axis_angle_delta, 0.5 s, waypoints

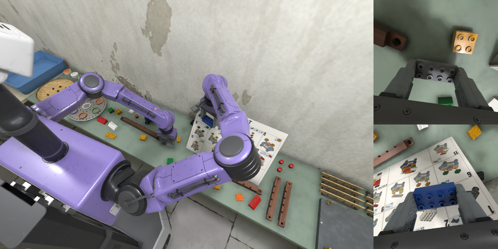R 505 -311 243, 0 1 -100, 34 94 0, 63. L 421 -121 39, 0 0 -100, 15 -99 0, 63. Base. Camera -17 -437 896, 55 26 -79, 42 -91 0

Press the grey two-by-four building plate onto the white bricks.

right position: 3.1 14.8 1.1; rotation: 0.00 -0.01 -1.00 18.2; gripper: 5.3
left position: -0.1 10.9 6.6; rotation: -0.01 0.00 1.00 25.8; gripper: 5.3
base: 0.0 0.0 0.0
